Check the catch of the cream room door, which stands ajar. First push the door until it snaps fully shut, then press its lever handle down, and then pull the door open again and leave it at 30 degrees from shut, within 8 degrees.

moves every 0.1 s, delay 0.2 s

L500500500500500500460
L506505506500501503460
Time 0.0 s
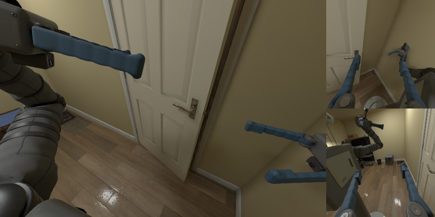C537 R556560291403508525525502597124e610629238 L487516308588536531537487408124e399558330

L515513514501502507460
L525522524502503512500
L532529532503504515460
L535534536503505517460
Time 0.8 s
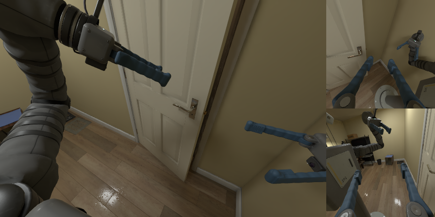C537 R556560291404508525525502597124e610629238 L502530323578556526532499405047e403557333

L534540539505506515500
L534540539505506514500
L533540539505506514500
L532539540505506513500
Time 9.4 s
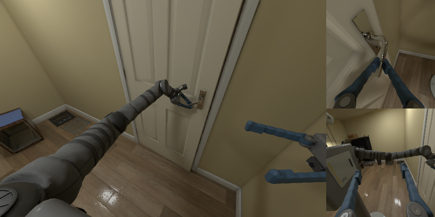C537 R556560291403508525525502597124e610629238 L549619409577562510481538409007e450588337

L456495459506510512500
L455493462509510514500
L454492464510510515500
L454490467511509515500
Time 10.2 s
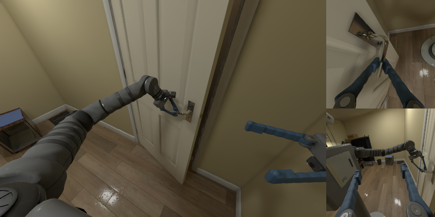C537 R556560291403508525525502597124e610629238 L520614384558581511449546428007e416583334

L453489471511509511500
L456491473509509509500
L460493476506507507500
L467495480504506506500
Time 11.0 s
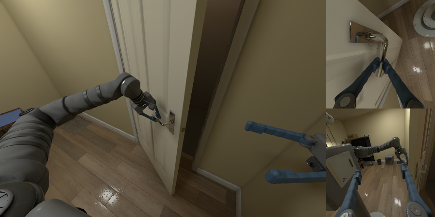C537 R556560291404508525525502597124e610629237 L493609367543588520426547451007e391571323

L497499497
hold
hold
L500500500500500500500
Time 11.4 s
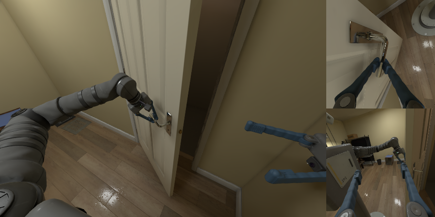C537 R556560291404508525525502597124e610629237 L490609365542588519425546453007e387570320

hold
hold
hold
L500500500500500500540
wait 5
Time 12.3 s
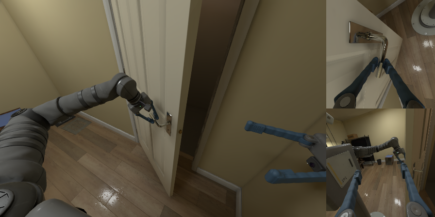C537 R556560291403508525525502597124e610629238 L490609365542589519425546453028e387570321

L498497499499499500500
L494489497499498500500
L488479493
L480471489501499501500
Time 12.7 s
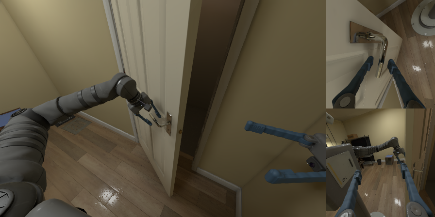C537 R556560291403508525525502597124e610629238 L489608365542589519425546452047e387570320

L472468486501499501540
L467470482501500502540
L466474481501500501540
L469481482501500501540
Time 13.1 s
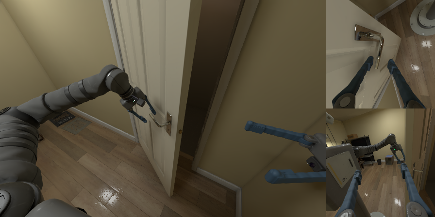C537 R556560291403508525525502597124e610629238 L482599361541589521426546451047e383566317

L476487486500500501540
L486494492500500501537
hold
L499500499
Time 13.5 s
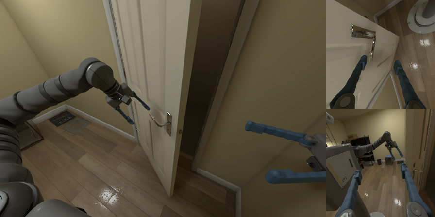C537 R556560291403508525525502597124e610629238 L472592356540589522425546452087e374561309

hold
hold
hold
hold
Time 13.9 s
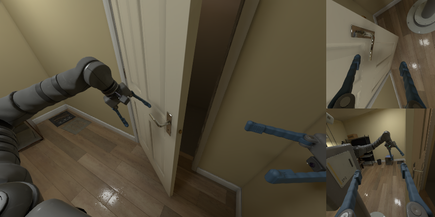C537 R556560291403508525525502597124e610629238 L471592355540589522425545452124e373560307

hold
hold
hold
hold
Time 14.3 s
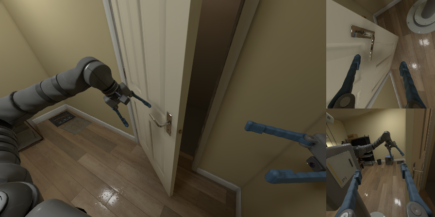C537 R556560291403508525525502597124e610629238 L471592355540589522425545452124e373560307

hold
hold
hold
hold
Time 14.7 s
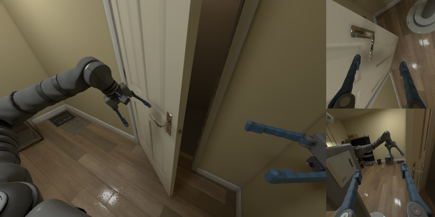C537 R556560291403508525525502597124e610629238 L471592355540589522425545452124e373560307

done
